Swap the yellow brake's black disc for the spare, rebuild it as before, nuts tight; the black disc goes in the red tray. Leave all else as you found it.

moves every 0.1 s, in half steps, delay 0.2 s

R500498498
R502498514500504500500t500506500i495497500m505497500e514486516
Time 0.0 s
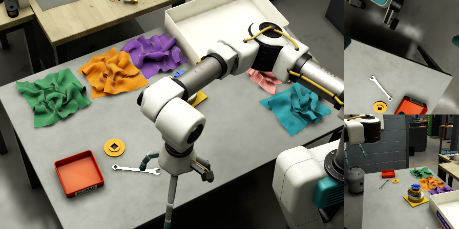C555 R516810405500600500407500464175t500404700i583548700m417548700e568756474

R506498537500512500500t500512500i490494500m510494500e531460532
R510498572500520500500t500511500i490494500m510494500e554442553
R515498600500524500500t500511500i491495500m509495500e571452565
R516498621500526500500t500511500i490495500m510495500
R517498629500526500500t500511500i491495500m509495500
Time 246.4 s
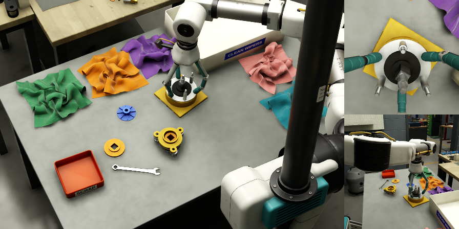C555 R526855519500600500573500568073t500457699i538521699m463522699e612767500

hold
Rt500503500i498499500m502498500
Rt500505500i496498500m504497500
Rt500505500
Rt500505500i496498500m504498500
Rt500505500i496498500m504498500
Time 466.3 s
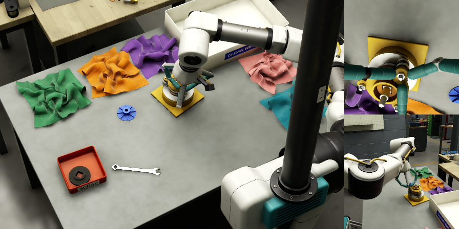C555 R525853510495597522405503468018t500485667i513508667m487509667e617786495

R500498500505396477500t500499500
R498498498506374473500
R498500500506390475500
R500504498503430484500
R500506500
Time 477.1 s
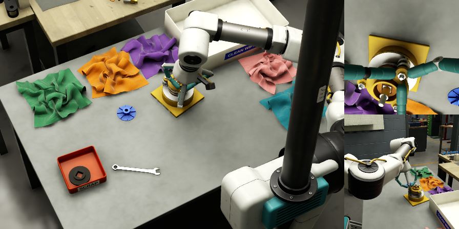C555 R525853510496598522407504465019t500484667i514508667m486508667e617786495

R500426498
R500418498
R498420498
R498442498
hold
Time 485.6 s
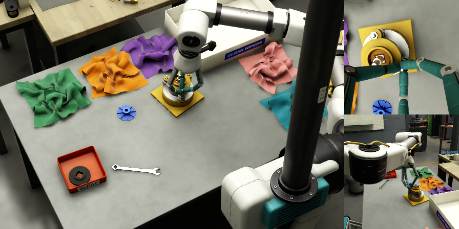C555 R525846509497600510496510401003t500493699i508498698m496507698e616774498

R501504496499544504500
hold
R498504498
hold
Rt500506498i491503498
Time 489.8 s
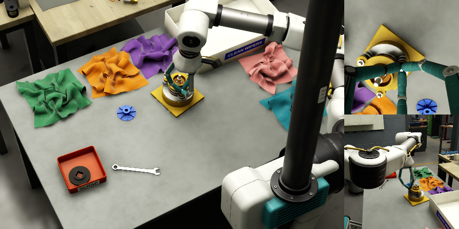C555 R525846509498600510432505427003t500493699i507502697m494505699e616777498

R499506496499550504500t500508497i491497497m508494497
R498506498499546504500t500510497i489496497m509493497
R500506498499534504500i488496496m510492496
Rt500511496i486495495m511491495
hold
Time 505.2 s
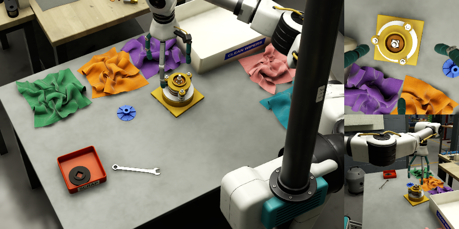C555 R513835523509600497406507465144t500424704i569540704m431539704e592769498

Rm499501500
R498498498500494500500t500504500i497499500m503499500
R498498498496460501500t500510500i492496500m508495500
R498498498491422502500t500513500i490494500m510494500
R500498498489394502500t500512500i490494500m510494500
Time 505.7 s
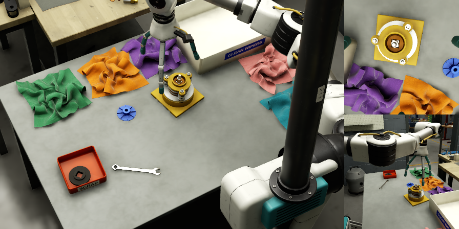C555 R513835523509600497407507465175t500405699i582547699m418548699e592769498

R501498496491388502500t500512500i490494500m510494500
R501498496493416503500t500512500i490494500m510494500
Rt500512500i490494500m510494500
R498496498t500512500i490494500m510494500
Rt500512500i490494500m510494500
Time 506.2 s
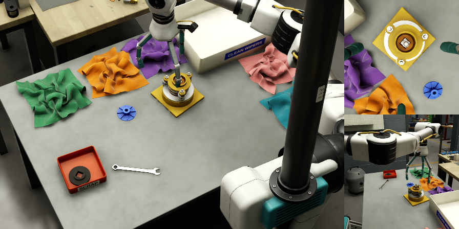C555 R513835522509600497445503416135t500427699i564537700m435537700e592768498

Rt500512500i490494500m511494500
Rt500512500i490494500m511494500
Rt500512500i490494500m511494500
Rt500512494i490494500m511494500
Rt500512483i490494492m510494490
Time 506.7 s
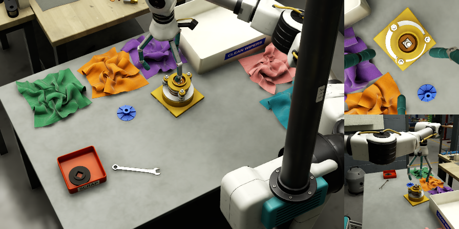C555 R513835522509600497452502412096t500448699i548528700m453527699e592768498

Rt500512472i490494482m510494479
Rt500512477i490494472m510494471
Rt500511488i491495478m509495480
R500498498t500510497i491495488m509495491
Rt500506499i491495497m508496498
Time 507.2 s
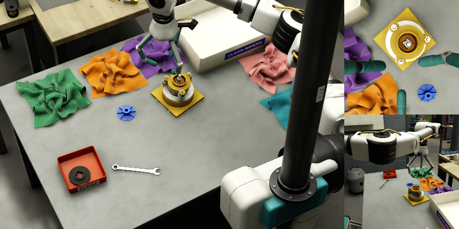C555 R513835522509600497452502412051t500470671i529516680m472516677e592768498

Rt500506499i491495499m505497499
Rt500506500i495497500m505497500
Ri496498500m505497500
Rt500502498i496498498m504498498
Rt500500499i499499500m502499500
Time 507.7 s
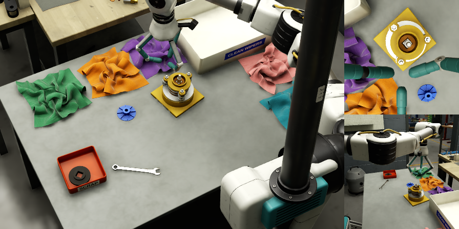C555 R513835523509600497452502412023t500483667i515509668m483510668e592768498

R500500498
R500512498498500498500t500500501m500500501
R501526496499500494500
R499536496498500491500
R499542496498500491500
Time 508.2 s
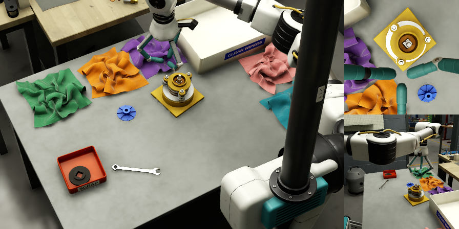C555 R513835523509600497452502412018t500485667i513507668m487508668e592768498

R501544496498500491500
R503544497498500491500
R501540496
R501534496
R501528496
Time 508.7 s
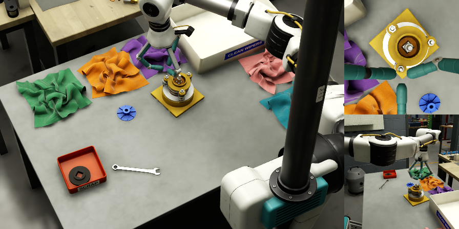C555 R514844522515599495452503412018t500485667i513507668m487508668e588772497

R500524498
R500520498
R500518498
hold
hold
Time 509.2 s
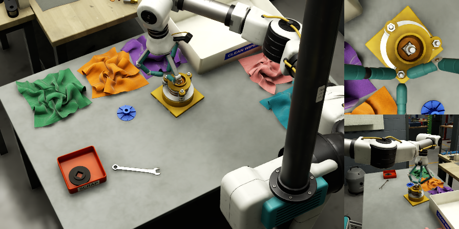C555 R514851522517598494452503412018t500485667i513507668m487508668e586774496

R498500498
hold
hold
R500502498500496500500
R500504498
R500504498500496500500
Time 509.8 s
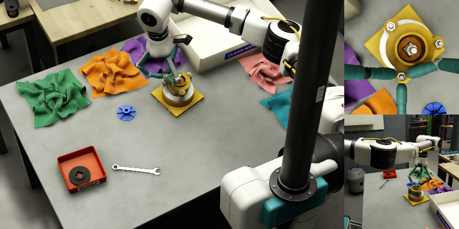C555 R514853522517598495452503412018t500485667i513507668m487508668e586775496

hold
R498500498
hold
Rt500505500i495498500m504497500
hold
Rt500505500i495498500m505497500
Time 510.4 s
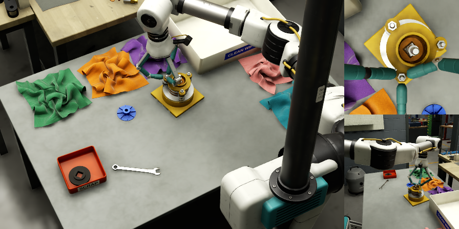C555 R514854522517598495454503411017t500485667i513507668m487507668e586776496

Rt500505500i496497500m505498500
Rt500500501i500500499m505498500
Rt500501499i497498498m502499498
Rt500504497i494497497m505497496
Ri494497497
R500500498i494497497m505497496
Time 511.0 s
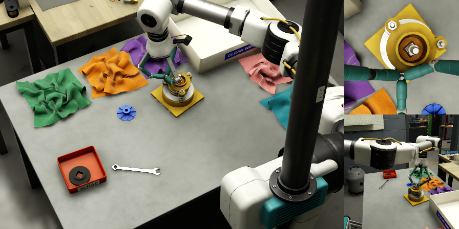C555 R514853522517598495454503411006t500491667i509505667m493504668e586776496

R500504498t500503498i493496496m506497496
Rt500504498m507496496
Rt500505497i492495495m508496495
Ri491495495
Rt500506497i490495495m509495495
Ri489494494m510495494
Rt500507496m511494493
R500504498500502500500
R500504498502516498500
R500504498505532497500
R500504498507542497500
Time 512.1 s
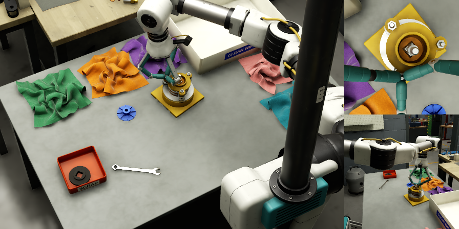C555 R514854522516598495454503411005t500492666i509505667m493504667e586776496

R500504498509548498500
R500504498509550498500
R500504498509552496500
R500504498509552496500
R500504498509552496500
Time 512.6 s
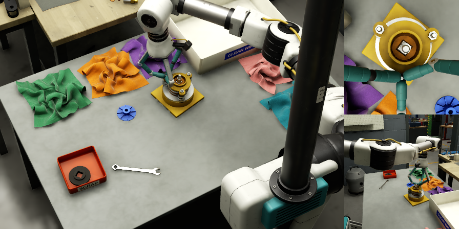C555 R514854522516599495432507427005t500492666i509505667m493504667e586776495

R500504498509552496500
R501504496507548497500
R501502496507534497500
R501502496502520498500i486495494m509492494
hold
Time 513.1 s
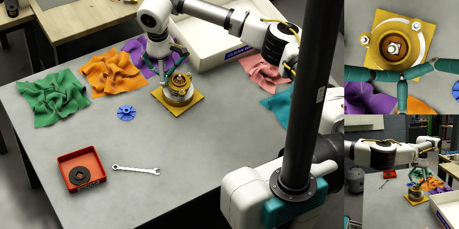C555 R514854522517598495411513457006t500492666i510504667m494505667e586777495

hold
hold
Rt500507496i489497495m507494495
R501500496t500502499i496499499m503498499
R501498496t500499500i500500501m499500500
R501496496t500498500i501501500m499501500
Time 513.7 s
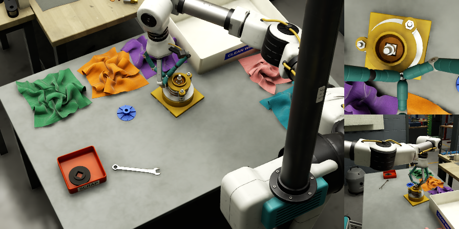C555 R514854522516598494407513464006t500491666i510503667m493505667e586777495

R501494496t500498500i502501500m498501500
R501490496t500498500i503502500m498501500
Rt500496500i504502500m495503500
Rt500496501i502502500m495502500
Ri501502500
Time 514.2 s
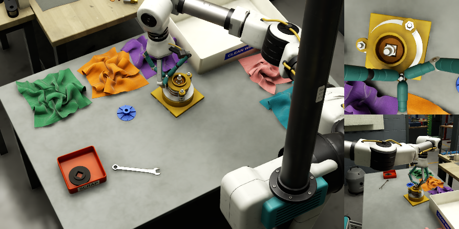C555 R514853522517598494407514465011t500489666i512505667m491506667e586777495

hold
Rt500499500i500501500
R498498498
R498498498498484502500
R498498498493454503500
R500498498489428504500
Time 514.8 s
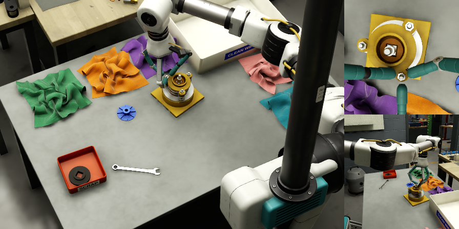C555 R514853522517598494407514465019t500484667i514507667m487508667e586777495

R500498498487412505500
R500498498487424503500
R500502498491450502500
hold
R498502498
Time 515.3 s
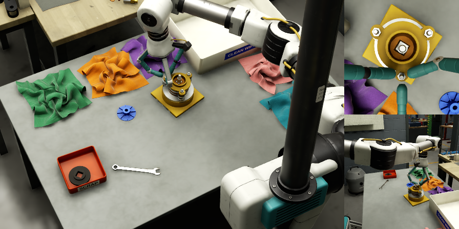C555 R514853522517598495432507427019t500484667i514508667m487508667e586776496

hold
hold
hold
Rt500504500i496498500m504497500
hold
Rt500504500i496498500m504497500
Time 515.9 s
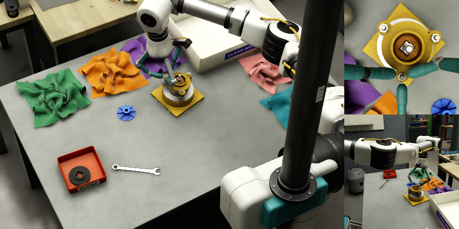C555 R514853522517598494440506421019t500484667i514507667m487508667e586776495

Rt500504500i496498500m504497500
Rt500504500i496498500m504498500
Rt500504500i500501500m504498500
Rt500501499i497499498m503499498
Rt500504497i493496495m507496495
Rt500506495i489494493m510494493
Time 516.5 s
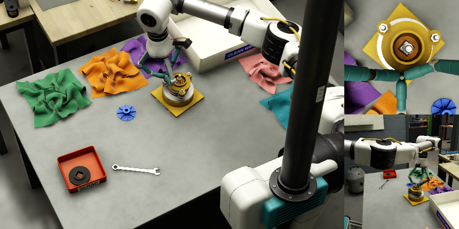C555 R514853522517598494439506421006t500492667i510505668m492504668e586776495

Rt500505497i491495495m508495495
R500500498
R500502498m509496495
R500504498i490495495
Rt500506497i489494494m510495494
Ri488494493m511494493
Rt500507496m512494492
Ri487494493
